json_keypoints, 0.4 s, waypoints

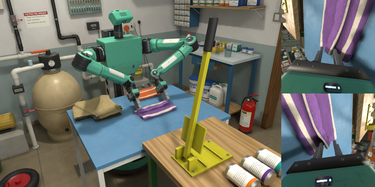R 557 -104 873, 71 0 -70, 70 -1 71, 34. L 548 128 873, 71 1 -70, -70 0 -71, 34. Base. Camera 1776 -706 1586, -81 41 -41, 47 88 -5
{"right": {"points": [471.9, -103.8, 957.1, 537.9, -103.8, 853.3, 576.2, -104.2, 891.8]}, "left": {"points": [462.7, 127.5, 957.4, 529.2, 128.3, 853.9, 567.2, 128.3, 892.5]}, "base": [0.0, 0.0, 0.000]}

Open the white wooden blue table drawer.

{"right": {"points": [460.9, -103.4, 990.8, 515.3, -103.6, 880.5, 557.5, -103.9, 914.6]}, "left": {"points": [451.6, 127.4, 990.9, 506.6, 128.1, 880.8, 548.6, 128.2, 915.2]}, "base": [0.0, 0.1, 0.000]}
